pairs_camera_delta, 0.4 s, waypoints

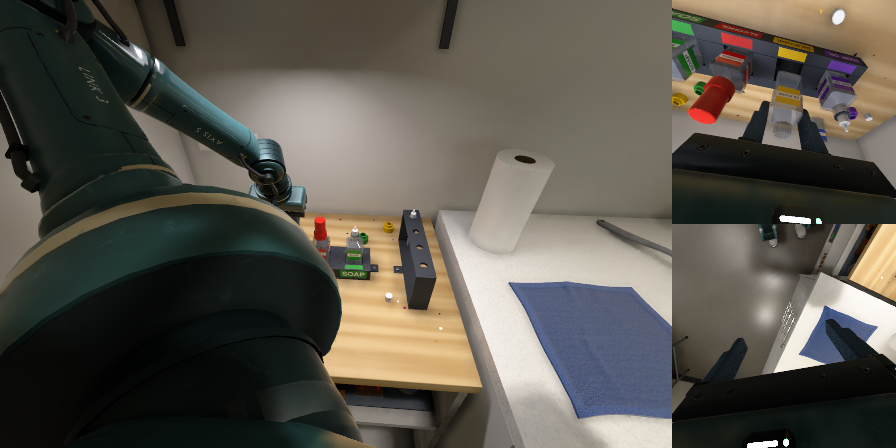R 378 139 112, 0 79 61, -50 -53 69, 110. L -117 3 680, 2 52 85, -100 -6 6, 39. Base. Head 60 38. Camera 1418, 0 -79 -61

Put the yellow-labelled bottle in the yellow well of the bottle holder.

R: position x=+0 y=+0 z=+0 | L: position x=+0 y=+6 z=-3 rotation rx=-0.1 ry=-0.2 rz=-0.2 grip=-3 | base forward=+0 left=+0 turn_left=+0.0
